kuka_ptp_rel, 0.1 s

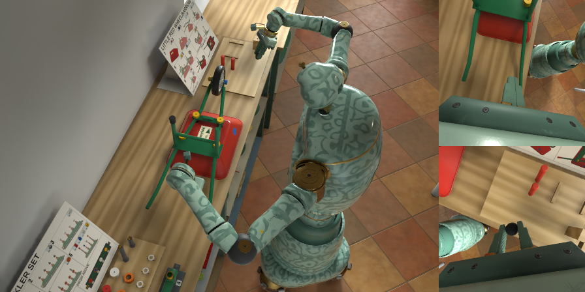R joints 94 95 -85 97 -103 85 -60, 428 -538 974, 30 19 -93, 57 -82 1, 24. L joints 91 66 -68 103 -105 109 -86, 470 287 1044, 0 -42 -91, -100 1 -1, 0. Torso joints 291. Base. Camera 140 1039 2391, 17 -57 -80, -96 -29 0

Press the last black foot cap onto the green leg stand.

R: PTP_REL {A1 0.18, A2 -0.89, A3 1.70, A4 3.92, A5 -1.12, A6 1.70, A7 2.77}
R: GRIP(0.0)
